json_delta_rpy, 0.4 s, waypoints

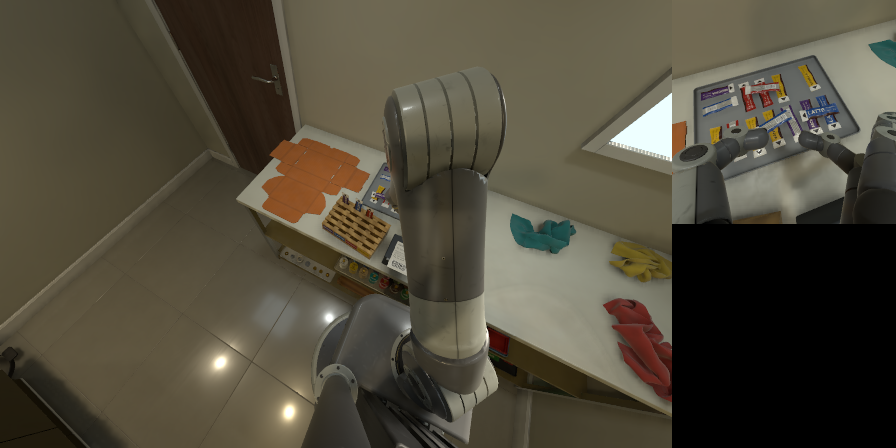R 603 104 959, 65 -23 -72, -41 -91 -8, 36, tips 0 -31 158, 30 121 161, 0 28 160, -30 124 157. Base. Camera 0 184 1658, 45 21 -87, 41 -91 0

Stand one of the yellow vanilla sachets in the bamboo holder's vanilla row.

{"arm": {"position": {"x": 71.2, "y": -79.3, "z": -31.9}, "rotation": {"roll": 8.6, "pitch": 22.7, "yaw": 9.4}, "thumb": {"thumb_x": 0.0, "thumb_y": 0.1, "thumb_z": 0.1}, "index": {"index_x": 0.0, "index_y": 4.0, "index_z": -3.8}, "middle": {"middle_x": 0.0, "middle_y": -0.3, "middle_z": -0.1}, "ring": {"ring_x": 0.0, "ring_y": 0.1, "ring_z": 0.3}}, "base": {"forward": -0.1, "left": 0.0, "turn_left": 0.0}}
